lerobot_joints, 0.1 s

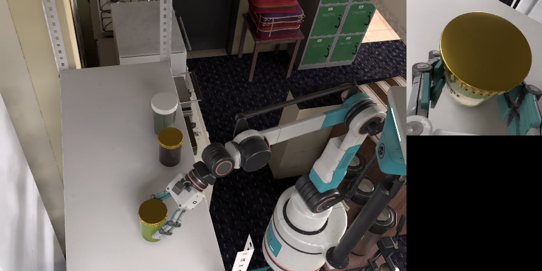R joints -10 -3 90 13 39 164, 677 145 411, 75 26 -61, 33 -94 0, 68. Torso joints 477. Camera 772 734 1502, -22 -61 -76, -97 25 8
{"j1.pos": -9.6, "j2.pos": -3.2, "j3.pos": 89.8, "j4.pos": 12.6, "j5.pos": 38.5, "j6.pos": 164.0, "grip.pos": 56, "t1.pos": 477.4}

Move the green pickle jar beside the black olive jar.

{"j1.pos": -9.7, "j2.pos": -3.3, "j3.pos": 87.9, "j4.pos": 12.5, "j5.pos": 38.5, "j6.pos": 164.1, "grip.pos": 48, "t1.pos": 477.5}
